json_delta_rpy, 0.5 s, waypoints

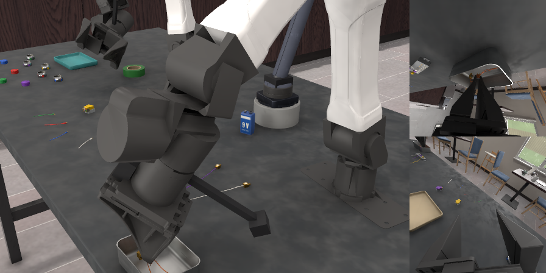R 300 -369 119, 73 60 -33, 67 -55 50, 75. L 423 320 29, 39 -34 -85, 64 77 -2, 7. Camera 575 760 417, -42 -80 -44, -88 47 -1

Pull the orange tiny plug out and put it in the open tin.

{"right": {"position": {"x": 0.0, "y": 0.1, "z": 0.0}}, "left": {"position": {"x": -0.8, "y": -0.1, "z": -4.0}, "grip": 0.00}}
